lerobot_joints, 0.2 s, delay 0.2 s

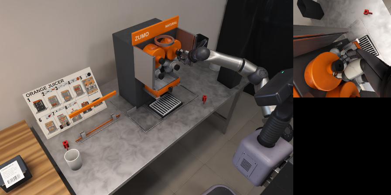R joints 127 20 74 67 81 65 34, 689 -57 1123, 99 15 0, 4 -25 -97, 28, tips 12 17 104, 20 58 105, 6 57 105, -9 34 52. Torso joints 606. Base. Camera -126 694 1775, 62 -40 -68, -54 -84 0
{"j1.pos": 127.1, "j2.pos": 20.2, "j3.pos": 74.4, "j4.pos": 66.6, "j5.pos": 81.2, "j6.pos": 65.4, "j7.pos": 34.0, "grip.pos": 35, "thumb_x.pos": 12.2, "thumb_y.pos": 16.9, "thumb_z.pos": 104.2, "index_x.pos": 19.9, "index_y.pos": 58.2, "index_z.pos": 105.0, "middle_x.pos": 5.6, "middle_y.pos": 56.6, "middle_z.pos": 105.0, "ring_x.pos": -8.8, "ring_y.pos": 33.9, "ring_z.pos": 52.5, "t1.pos": 606.4, "forward.pos": 0.0, "left.pos": 0.0, "turn_left.pos": 0.0}

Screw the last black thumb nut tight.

{"j1.pos": 115.7, "j2.pos": 32.7, "j3.pos": 91.3, "j4.pos": 68.4, "j5.pos": 102.0, "j6.pos": 47.7, "j7.pos": 53.8, "grip.pos": 15, "thumb_x.pos": 15.2, "thumb_y.pos": 41.6, "thumb_z.pos": 97.3, "index_x.pos": 18.2, "index_y.pos": 46.3, "index_z.pos": 102.1, "middle_x.pos": 4.7, "middle_y.pos": 46.1, "middle_z.pos": 101.0, "ring_x.pos": -8.8, "ring_y.pos": 34.9, "ring_z.pos": 49.2, "t1.pos": 606.2, "forward.pos": -0.1, "left.pos": 0.1, "turn_left.pos": 0.0}
